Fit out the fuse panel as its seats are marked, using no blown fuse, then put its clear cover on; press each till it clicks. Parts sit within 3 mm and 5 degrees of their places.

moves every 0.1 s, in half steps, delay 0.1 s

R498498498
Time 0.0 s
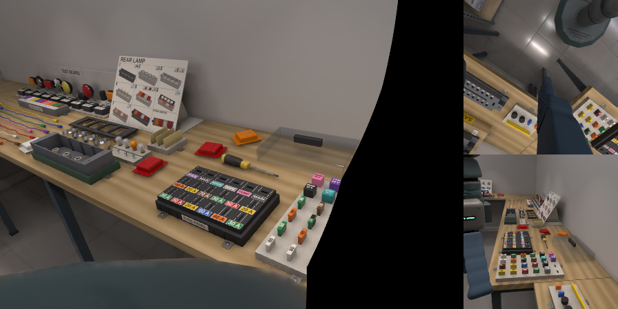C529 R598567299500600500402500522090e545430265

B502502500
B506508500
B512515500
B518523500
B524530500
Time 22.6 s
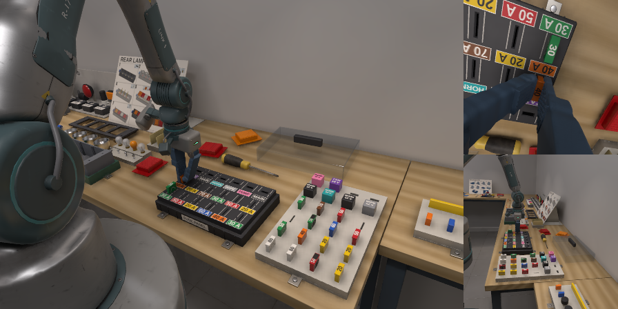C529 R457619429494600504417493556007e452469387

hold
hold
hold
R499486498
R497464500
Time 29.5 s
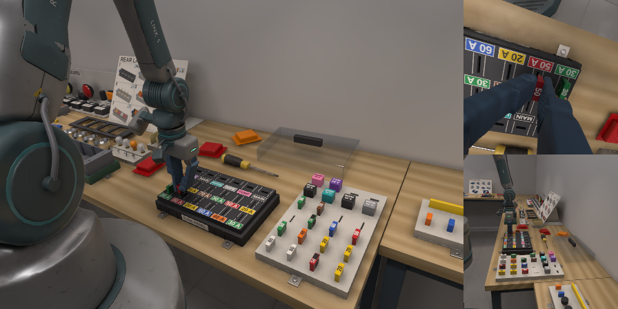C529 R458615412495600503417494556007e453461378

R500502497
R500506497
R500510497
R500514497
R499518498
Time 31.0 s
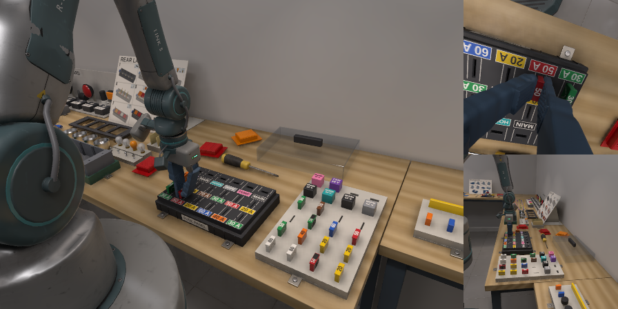C529 R459619412495600503417494556007e454464382

R499498498501500502511
hold
hold
R499498498
R499494498
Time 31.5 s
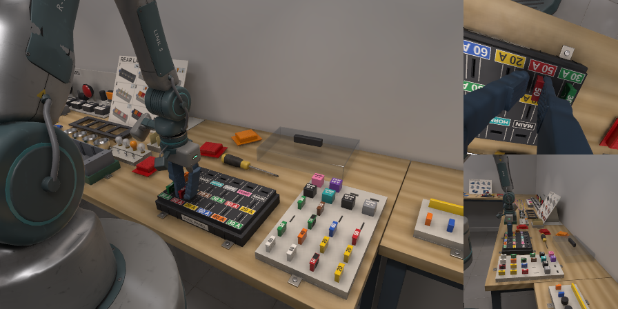C529 R459619412494600504417493556018e454464382

R497476500
R497454500
R502434496500500500500
R510428487
R537442470
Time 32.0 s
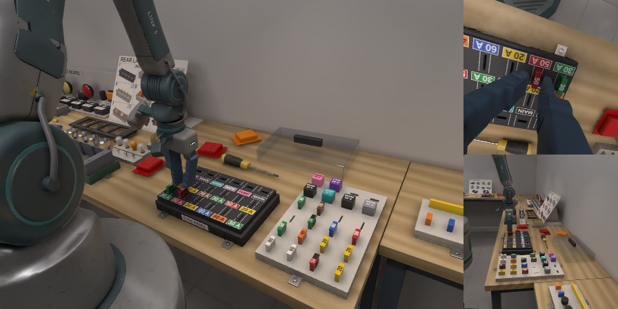C529 R459607411494600504417493556018e452456371

R564466449
R586492431
R598510421
R604518416
R604518416
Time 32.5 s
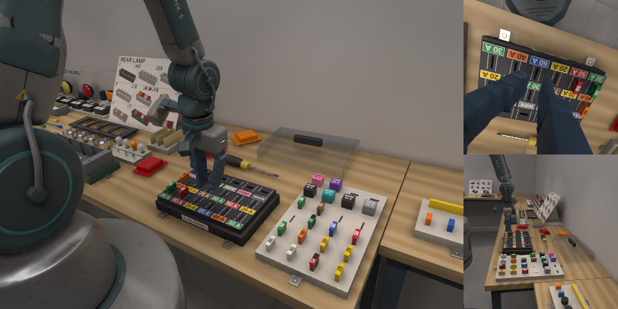C529 R482605394493600504417492556018e466453360

R603520414
R603520414
R602520417
R602520417
R602520417
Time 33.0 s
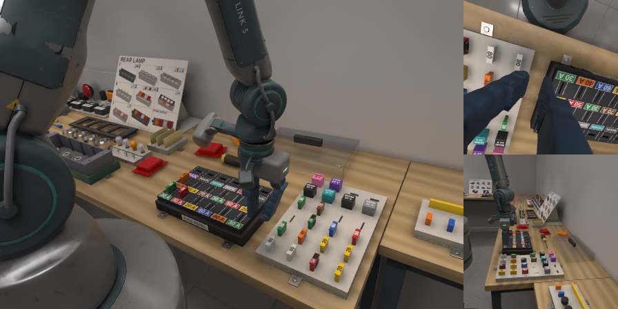C529 R510610372493600505417492556018e486457349

R601520415
R596520419
R588520427
R571524441
R553528454
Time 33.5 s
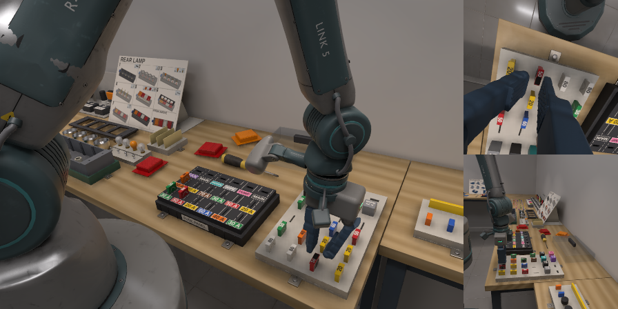C529 R534616352493600504417492556018e502464337

R531534474
R513538490499500498500
R505532496
R504524495
R501512494
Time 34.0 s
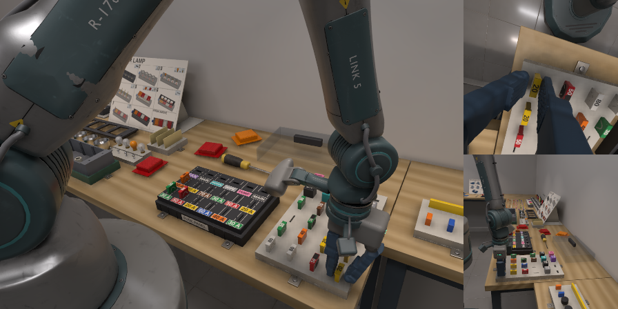C529 R539625348493600504417492556018e510471336

hold
hold
hold
R497498500500500500482
hold
hold
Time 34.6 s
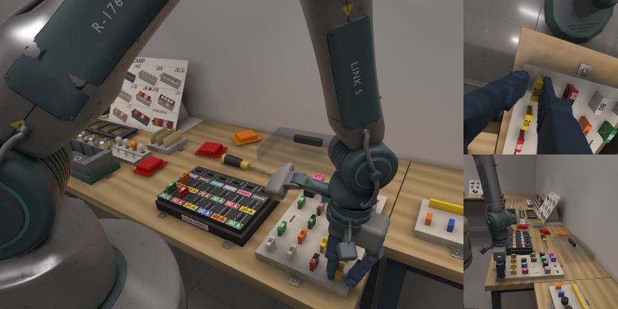C529 R539625348494600504417493556009e510472337

hold
hold
hold
R497484500
R496462501
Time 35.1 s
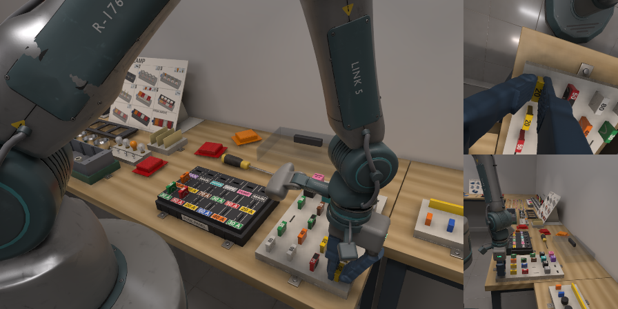C529 R539624348494600503417493556008e509471336

R482448513
R463446533
R441456558
R420474580
R407488593
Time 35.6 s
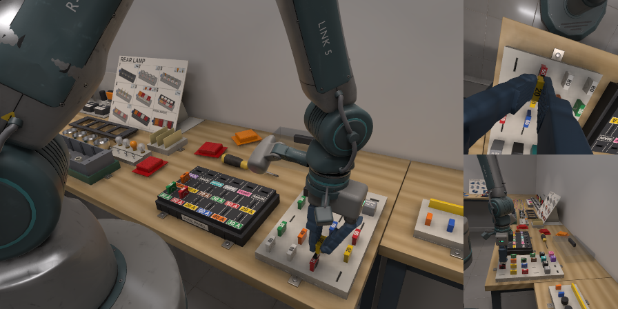C529 R528613360494600503417494556007e496462343

R402494596
R403496597
R403498597
R400498597
R400496597
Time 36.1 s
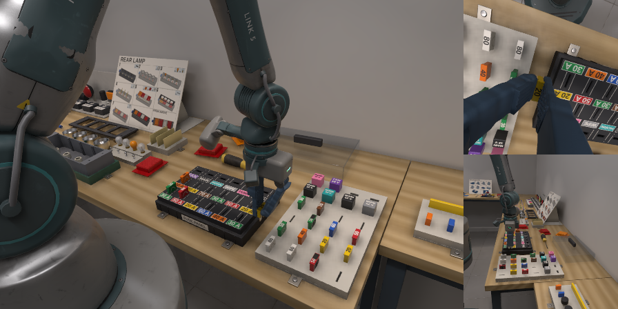C529 R502613386494600503417494556007e481460361

R401496599
R402496600
R406496595
R411496589
R420500577
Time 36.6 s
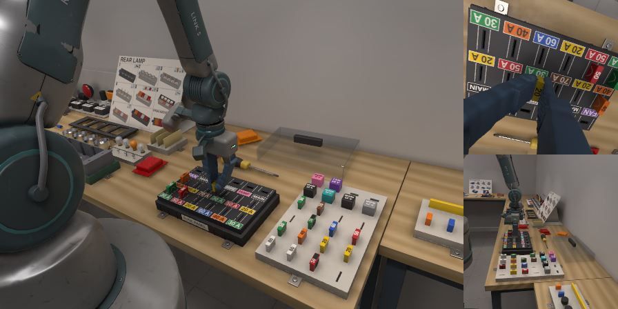C529 R477613412495600503417494556007e464461375

R435502563
R455506546
R475512526
R488510511
R498504504
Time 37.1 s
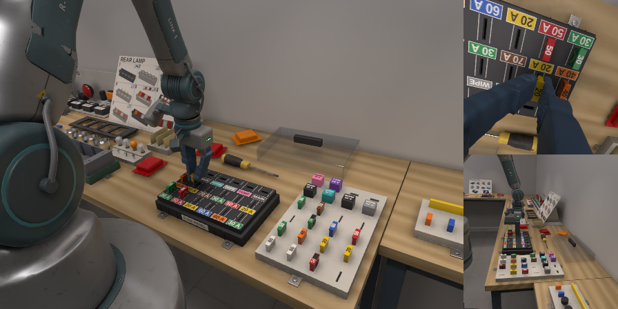C529 R466615423494600503417493556007e457465381

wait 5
R500498497
hold
hold
hold
R502502499
R502506499
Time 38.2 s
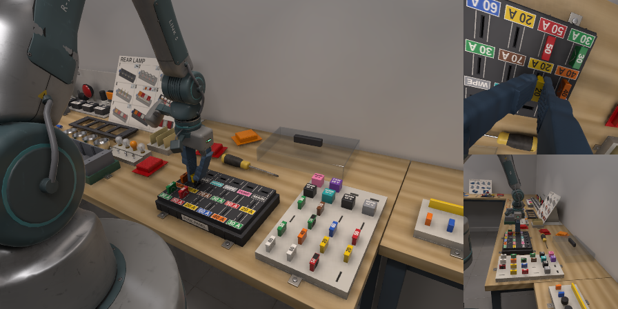C529 R466615423494600504417493556007e458465382

R502510499
R500512497
R499518498
R499524498
R499528498
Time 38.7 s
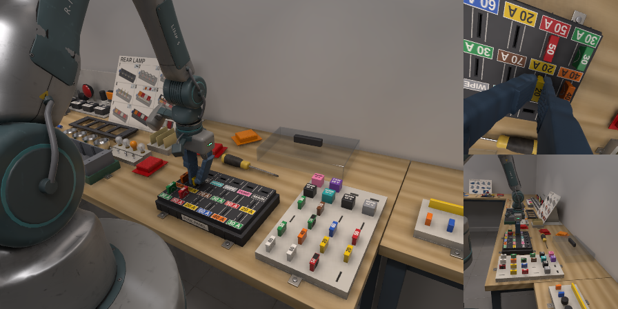C529 R466619423494600504417493556007e458468384

R499532498
R499530498500500500500
R499528498
R499514498
R499500498
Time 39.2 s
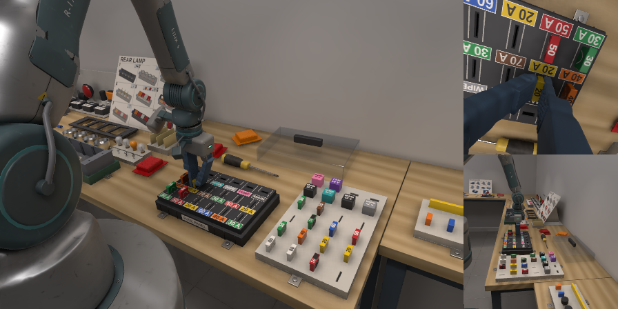C529 R466620423495600503417494556007e458468385

R499498498
hold
hold
R499498498500500500511
hold
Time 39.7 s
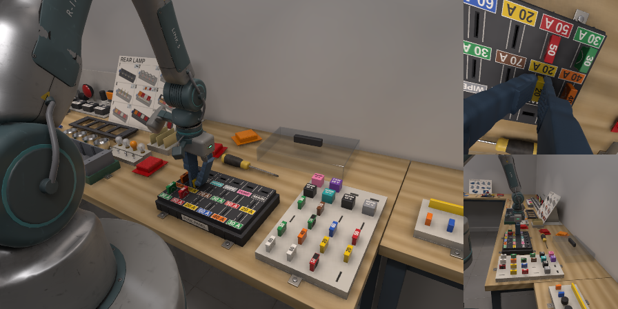C529 R466620423495600503417494556007e458468384

hold
hold
R499484498
R496464498
R498442497
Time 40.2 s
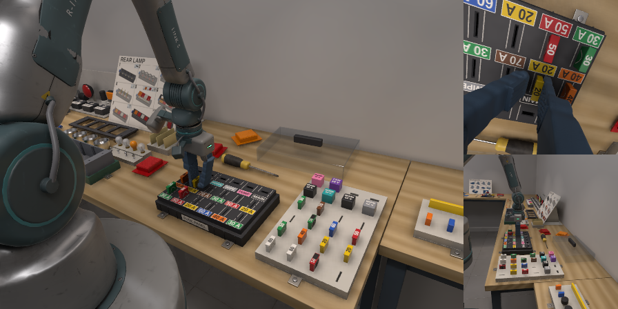C529 R466618423495600503417494556018e457465382

R504428492
R524434479
R552456456
R578482437
R595504424
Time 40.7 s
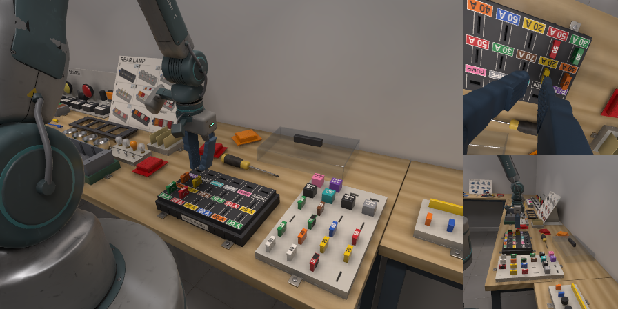C529 R474603417495600504417493556018e460456369

R602518416
R604522412500500500500
R604522411
R603522414
R603522414
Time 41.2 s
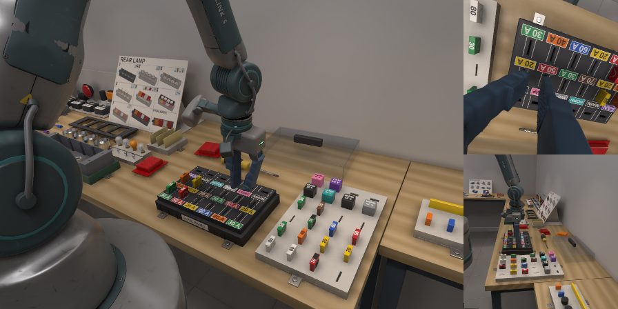C529 R501608395493600504417492556018e480458360

R603522414
R599522416
R593522421
R580524431
R566528444
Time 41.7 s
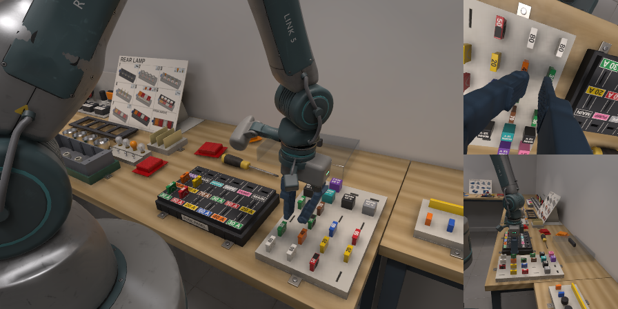C529 R528614373493600505417492556018e497465349

R545532463
R521536481
R507536492
R502530496
R502518496
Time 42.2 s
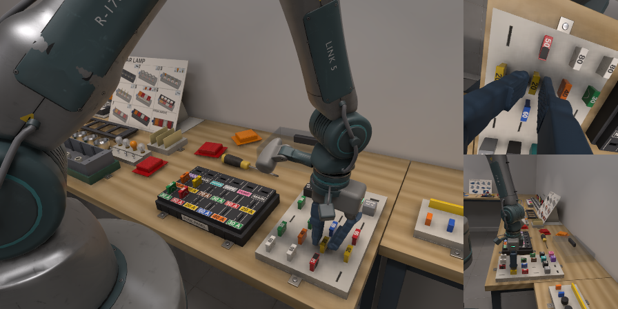C529 R536624366493600504417492556018e506472348

hold
R499498498
hold
hold
R499498498500500500482
hold
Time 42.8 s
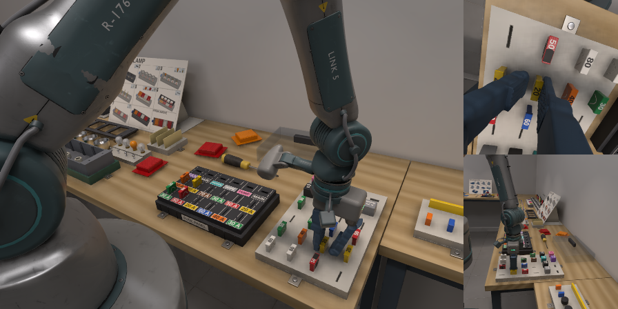C529 R537625366494600504417493556018e507473348

hold
hold
hold
hold
R497486500
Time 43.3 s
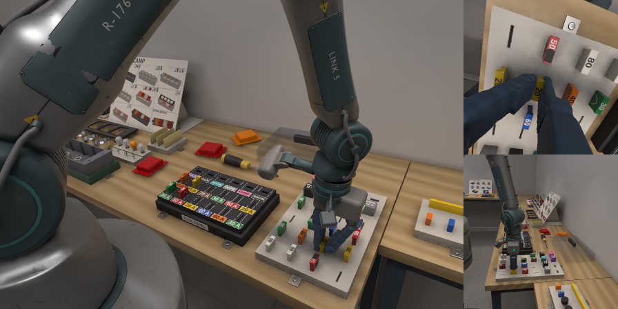C529 R537625366494600504417493556008e507473348

R496468501
R482452506
R463446518
R440454533
R413470548
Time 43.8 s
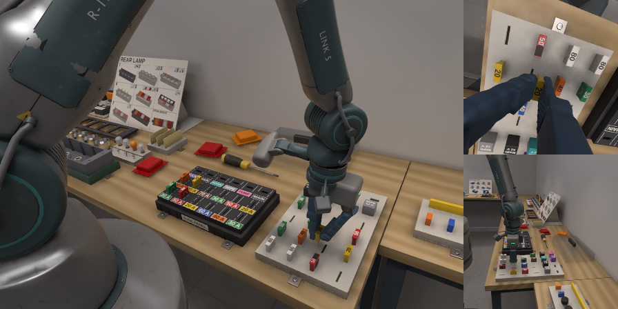C529 R532616369494600504417493556007e497464348

R396484558
R390492563
R388496561
R388498561
R389496562
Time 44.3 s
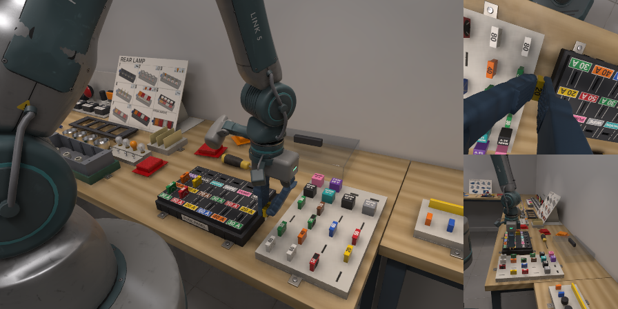C529 R504613385495600503417494556007e481459360

R388496564
R393496560
R403498554501500502500
R417500546
R433502537
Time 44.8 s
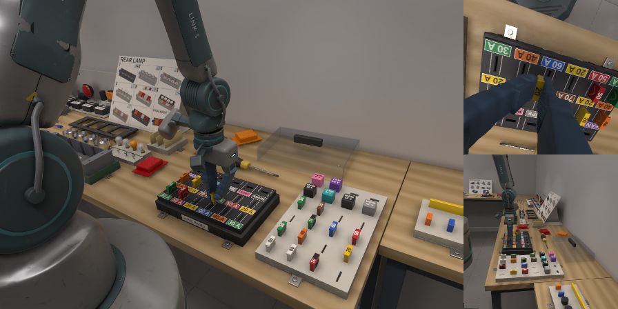C529 R477613401495600503417494556007e464459371

R453506527
R472510516
R488510507
hold
hold
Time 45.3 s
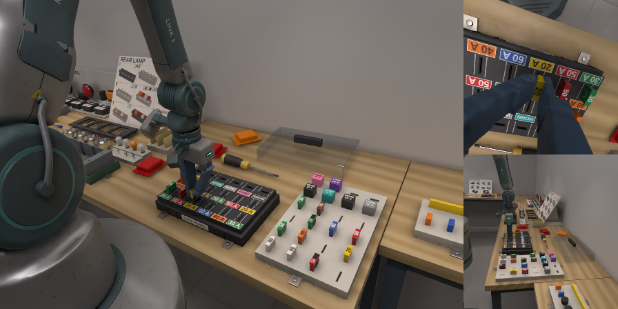C529 R467615406494600503417493556007e460461375

hold
hold
R500502500
R502506499
R500510497
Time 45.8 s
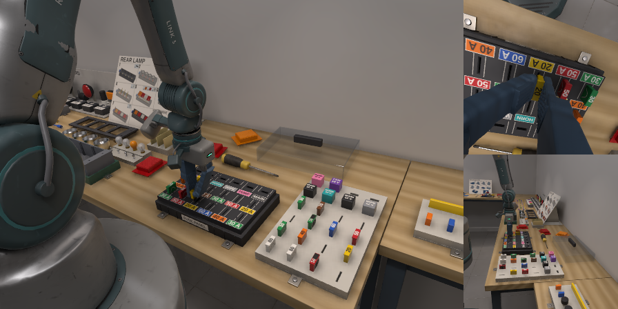C529 R468616406494600503417493556007e461461376

R499512498
R499518498
R499524498
R499528498
R499532498
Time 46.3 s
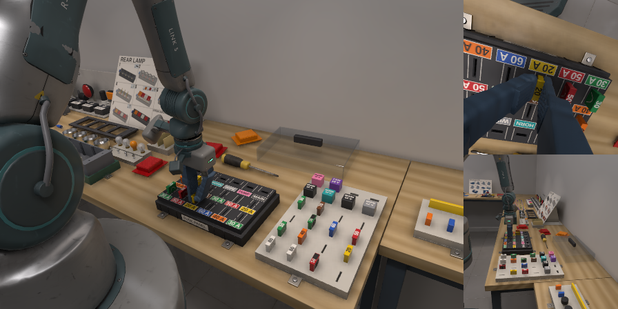C529 R468619406494600504417493556007e462464379

R499532498
R499528498500500500500
R499514498
R499500498
R499498498
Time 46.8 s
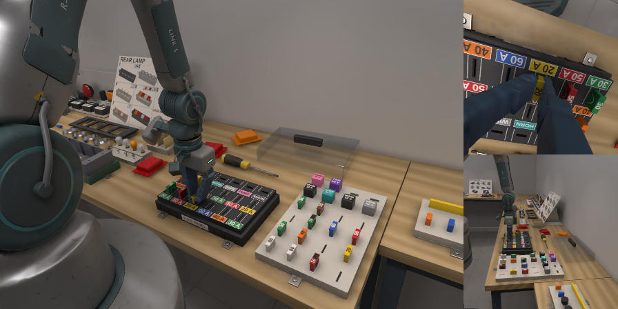C529 R468619406495600503417494556007e461464379

hold
hold
R499498498500500500511
hold
hold
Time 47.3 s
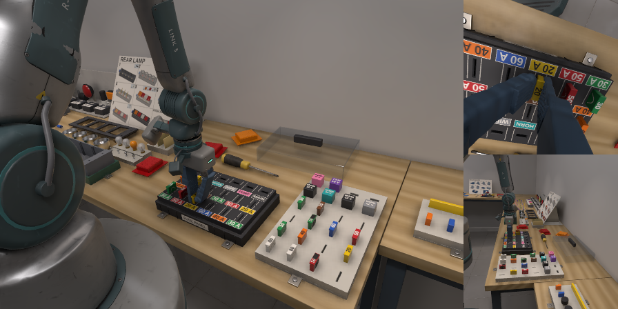C529 R468619406495600503417494556018e461464379

hold
R499494498
R497476500
R497452500
R500434497
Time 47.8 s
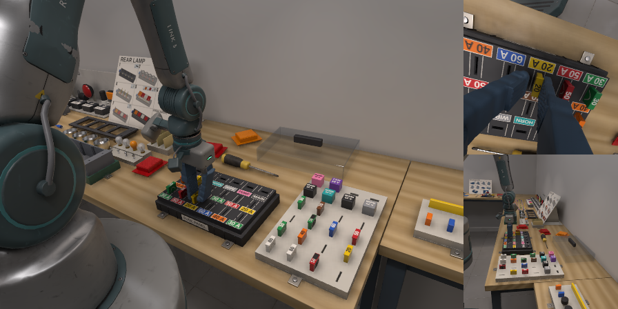C529 R468615406495600503417494556018e459460375

R514430495
R546446491
R580470487500500503500
R610498483
R624516479
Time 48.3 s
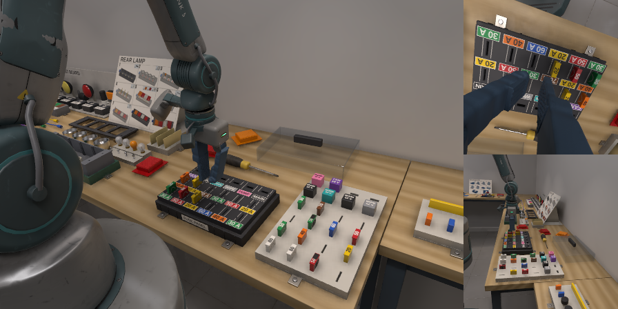C529 R483604404493600504417492556018e466455364

R627526476
R629526477
R629526477
R629526477
R621526478
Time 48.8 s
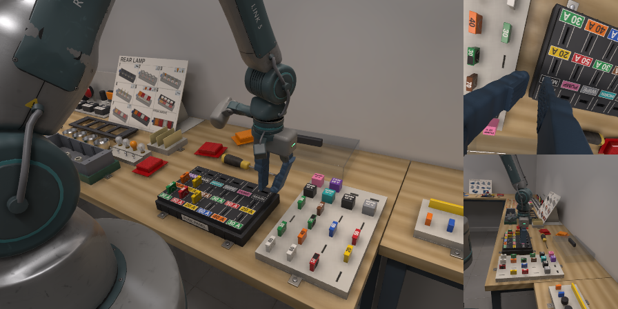C529 R519611398493600504417492556018e487465362

R611526480
R589530485
R567532489
R538536494
R515536496
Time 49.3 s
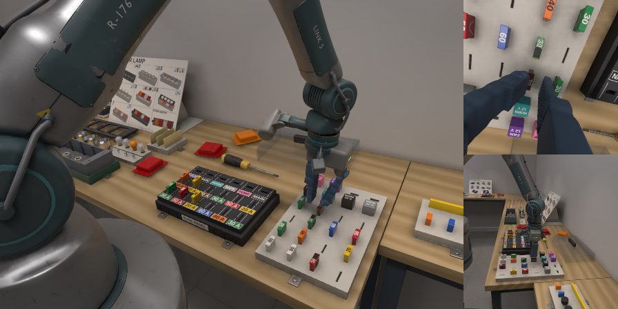C529 R541620394493600503417492556018e502476361

R503532498
R500524497
R499512496
hold
hold
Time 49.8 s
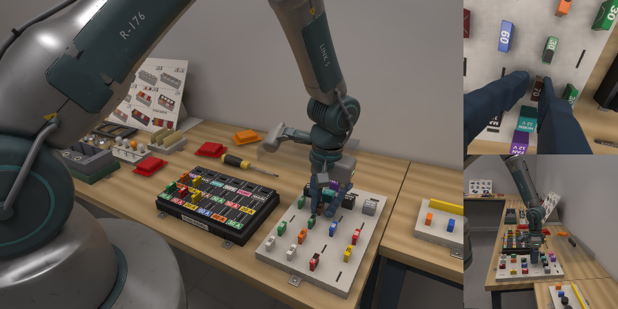C529 R542626394493600503417493556018e504480363

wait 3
R497498500
hold
R497496500
R497496500
hold
R497498500500500500482
hold
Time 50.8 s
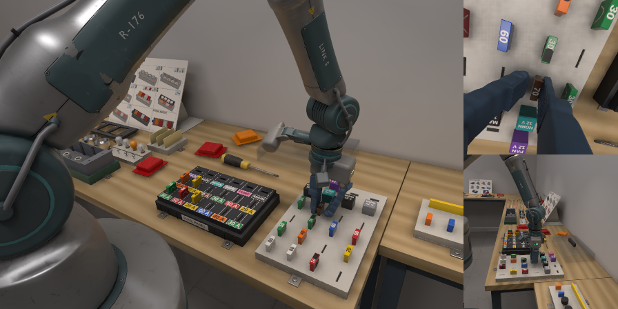C529 R541625394494600503417493556018e504480363

hold
hold
hold
hold
R496494498
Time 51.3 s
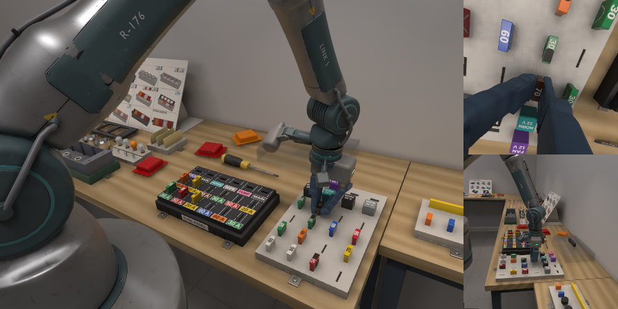C529 R542625394494600503417493556008e504480363

R494476499
R490456500
R467444510
R442446519
R412462529
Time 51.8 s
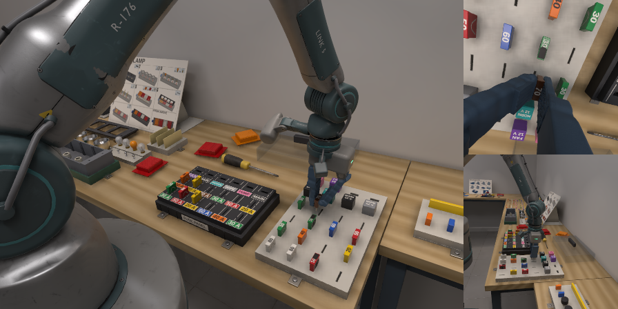C529 R537617395494600504417493556007e497471362

R389480536500500500500
R377492540
R374496542
R374496542
R375496540
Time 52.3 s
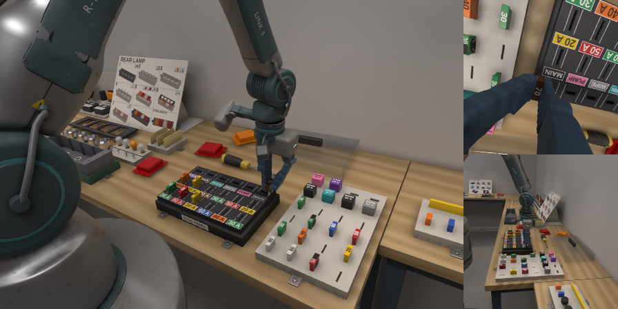C529 R507613406495600503417494556007e479464370

R383496537
R393498534
R412500529500500500500
R432504523
R458508514
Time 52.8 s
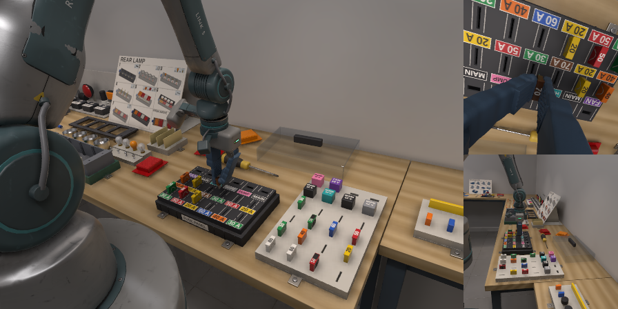C529 R479613415496600502417495556007e464463377

R478512507
R491508502
hold
hold
hold
